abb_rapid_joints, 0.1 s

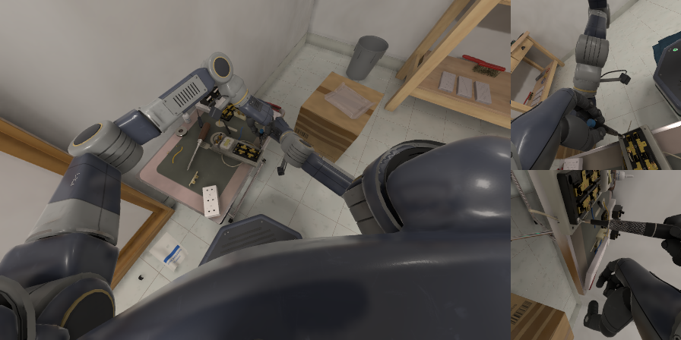R joints 93 35 -118 112 -18 -49 -9, 490 -269 522, 52 -62 -59, 77 64 0, 13, tips 18 27 106, 18 67 108, 7 44 74, -10 40 66, -21 39 59. L joints -4 75 -75 57 106 -77 -71, 437 -152 606, 0 -7 -100, 57 82 -5, 4, tips 16 -37 124, 24 -55 125, 6 -58 125, -10 -43 56, -22 -42 51. Torso joints 242. Camera 91 -20 1082, 42 -13 -90, -31 -95 0
T_ROB_R: MoveAbsJ [92.7,35.3,-118.3,112.2,-17.7,-49.2,-8.8], vmax, fine, tool0;
T_ROB_R: g_MoveTo 13.2;
T_ROB_R: Set_thumb [17.6,27.1,106.1];
T_ROB_R: Set_index [17.9,66.9,107.6];
T_ROB_R: Set_middle [6.6,43.8,73.8];
T_ROB_R: Set_ring [-10.2,40.1,66.1];
T_ROB_R: Set_little [-21.1,38.9,59.3];
T_ROB_L: MoveAbsJ [-3.7,75.3,-75.3,57.0,106.1,-76.6,-70.9], vmax, fine, tool0;
T_ROB_L: g_MoveTo 4.5;
T_ROB_L: Set_thumb [16.2,-37.0,123.8];
T_ROB_L: Set_index [23.7,-55.4,125.1];
T_ROB_L: Set_middle [5.6,-57.5,125.1];
T_ROB_L: Set_ring [-10.3,-43.3,56.0];
T_ROB_L: Set_little [-22.0,-41.8,50.8];
Set_torso [242.0];

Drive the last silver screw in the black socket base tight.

T_ROB_R: g_MoveTo 13.3;
T_ROB_R: Set_thumb [17.5,27.2,106.1];
T_ROB_R: Set_ring [-10.2,40.6,65.8];
T_ROB_R: Set_little [-21.3,39.3,59.0];
T_ROB_L: MoveAbsJ [-3.8,75.3,-75.3,56.7,106.1,-76.7,-71.0], vmax, fine, tool0;
T_ROB_L: g_MoveTo 0.0;
T_ROB_L: Set_thumb [13.1,-51.2,118.7];
T_ROB_L: Set_index [22.0,-48.1,122.3];
T_ROB_L: Set_middle [6.2,-49.5,121.4];
T_ROB_L: Set_ring [-10.7,-42.8,55.5];
T_ROB_L: Set_little [-21.3,-41.0,51.4];
